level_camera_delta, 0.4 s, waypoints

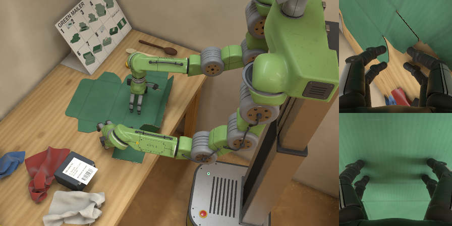R -116 1277 1065, -4 100 1, -19 0 -98, 117, tips 19 -66 146, 18 66 146, -18 64 147, -18 -65 147. L -252 1258 856, -40 74 54, 27 66 -70, 38, tips 17 28 147, 18 -25 147, -18 -25 147, -18 25 147. Base. Camera 2113, 2 79 61, 100 -2 0

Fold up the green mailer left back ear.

R503515500500499500485t500503502i500498501r500502500 L502475514501500499489t502494499i500500500m500500500r500500500 B500500500
